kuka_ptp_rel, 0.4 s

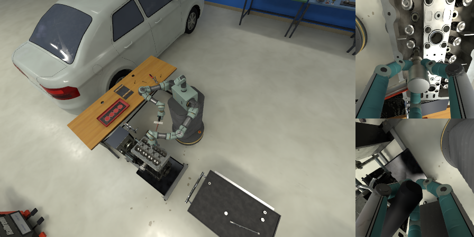R joints 105 20 -114 136 99 -87 11, 371 -71 880, 23 -1 -97, -66 74 -16, 6, tips 0 -12 147, 9 5 147, -9 5 147. L joints 86 26 -70 69 113 -121 -56, 656 201 962, 19 2 -98, 71 69 15, 15, tips 0 21 146, 11 -5 145, -13 -5 146. Torso joints 318. Base. Camera 682 889 2515, -25 -43 -87, -78 62 -9

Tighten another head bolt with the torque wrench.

R: PTP_REL {A1 0.58, A2 -5.84, A3 0.09, A4 -0.11, A5 0.93, A6 0.43, A7 9.09}
R: GRIP(3.3)
R: SET_thumb({thumb_x 0.0, thumb_y 1.4, thumb_z -0.4})
L: PTP_REL {A1 -0.24, A2 -0.02, A3 0.59, A4 -0.21, A5 0.15, A6 -0.51, A7 -4.17}
L: GRIP(26.4)
L: SET_middle({middle_x 1.1, middle_y -0.5, middle_z -0.8})
